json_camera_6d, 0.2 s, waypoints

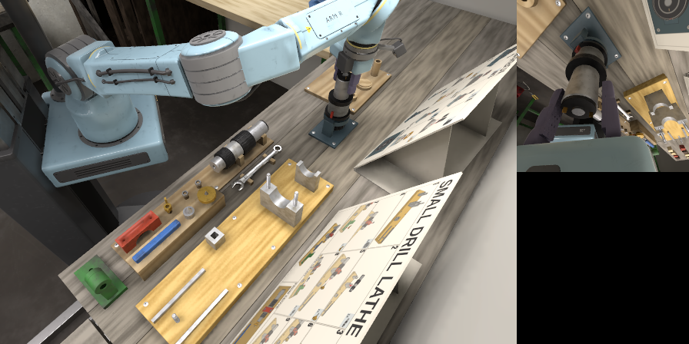R 213 -196 761, 1 62 79, 42 71 -56, 47. Base. Camera 636, -2 -62 -78
{"arm": {"position": [0.213, -0.196, 0.761], "rotation": [0.907, -0.338, 0.251, 0.421, 0.710, -0.564], "gripper": 0.047}, "base": [0.000, 0.000, 0.000]}

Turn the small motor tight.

{"arm": {"position": [0.221, -0.202, 0.766], "rotation": [0.589, -0.640, 0.494, 0.808, 0.458, -0.370], "gripper": 0.047}, "base": [0.000, 0.000, 0.000]}
